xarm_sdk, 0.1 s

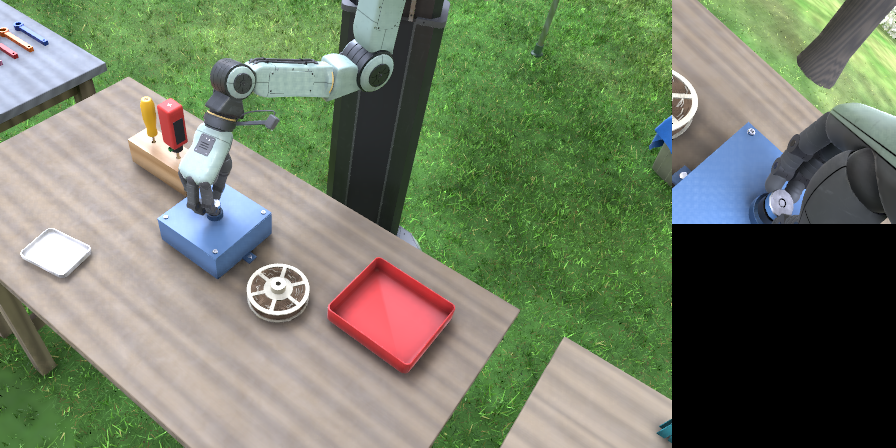R 480 -267 110, 0 1 -100, 96 -26 0, 15, tips 10 38 146, 32 70 149, 9 74 150, -14 50 69. Camera 1288 113 1021, -67 -10 -74, -22 97 7
arm.set_servo_cartesian([479.5, -267.3, 109.7, -179.9, -0.6, 74.7])
arm.set_gripper_position(110)
arm.move_thumb(10.1, 37.8, 146.4)
arm.move_index(31.9, 70.2, 149.2)
arm.move_middle(9.0, 73.6, 149.5)
arm.move_ring(-13.6, 50.1, 69.4)

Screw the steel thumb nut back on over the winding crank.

arm.set_servo_cartesian([478.8, -268.2, 109.4, -180.1, -0.2, 68.3])
arm.set_gripper_position(0)
arm.move_thumb(28.2, 62.2, 139.0)
arm.move_index(27.9, 57.7, 144.9)
arm.move_middle(7.2, 58.3, 143.1)
arm.move_ring(-13.6, 51.0, 67.4)
